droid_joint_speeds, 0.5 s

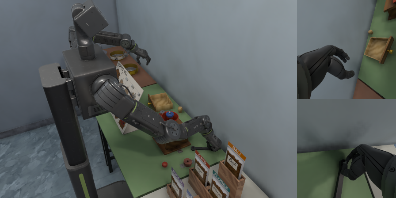R joints 39 14 -49 48 9 -66 84, 591 -220 9, -9 11 -99, 65 -75 -14, 0, tips 15 29 90, 16 46 91, 6 38 53, -9 36 47, -18 35 43. L joints 55 91 -68 113 73 -38 -9, 473 419 290, 16 25 -96, -84 54 0, 35, tips 13 -15 104, 20 -63 105, 6 -63 105, -8 -34 56, -18 -33 50. Torso joints 823. Base. Camera -107 -988 1058, 32 75 -57, 91 -42 -5

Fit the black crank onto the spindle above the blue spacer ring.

[-0.02, 0.01, 0.03, 0.03, -0.01, -0.14, 0.18, 1.00, -0.004, -0.015, 0.007, -0.004, 0.011, 0.009, 0.000, 0.000, 0.000, 0.000, 0.000, 0.000, 0.000, 0.000, 0.000, 0.00, 0.00, 0.00, 0.00, 0.00, 0.00, 0.00, 0.56, 0.000, 0.000, 0.000, 0.000, 0.000, 0.000, 0.000, 0.000, 0.000, 0.000, 0.000, 0.000, 0.000, 0.000, 0.000, -0.001, 0.000, 0.000, 0.000]
